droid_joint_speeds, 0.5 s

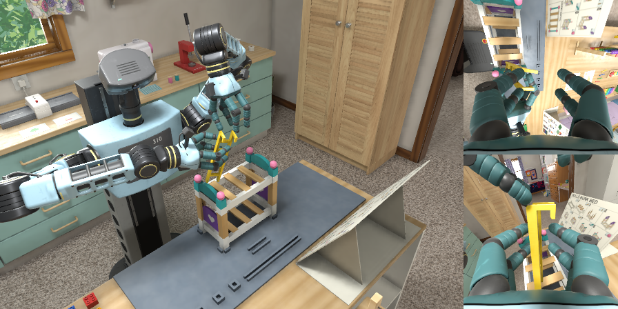R joints 124 45 -100 122 -49 10 -91, 406 89 365, 22 96 -17, 95 -25 -21, 27, tips 18 -24 131, 19 20 131, -19 20 131, -19 -20 131. L joints 151 23 -103 73 -54 105 51, 436 109 448, 32 0 -95, 95 0 32, 49, tips 18 33 131, 19 -32 131, -19 -37 132, -19 33 131. Torso joints 526. Base. Camera 1071 -427 923, -63 53 -57, 66 75 -4

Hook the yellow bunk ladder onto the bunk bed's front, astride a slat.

[0.38, -0.04, -0.23, 0.00, -0.02, -0.02, 0.19, 0.78, 0.000, 0.002, 0.000, 0.000, 0.000, 0.000, 0.000, 0.000, 0.000, 0.000, -0.003, 0.000, 0.00, -0.01, 0.00, -0.01, 0.00, 0.00, 0.00, 0.56, 0.000, 0.000, 0.000, 0.000, 0.000, 0.000, 0.000, 0.007, -0.002, 0.000, 0.000, 0.000, 0.000, 0.000, 0.000, 0.000]
